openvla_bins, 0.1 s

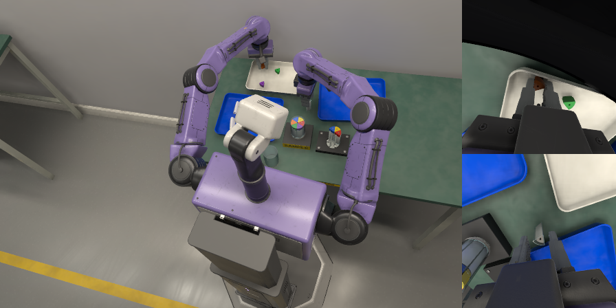R 282 -202 1393, 17 44 88, 40 -85 35, 34. L 132 -365 1554, 17 44 88, 98 2 -20, 18. Base. Camera 1257, -17 -44 -88

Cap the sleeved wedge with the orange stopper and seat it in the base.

128 127 126 128 128 128 91 127 127 125 128 128 128 24 128 128 128
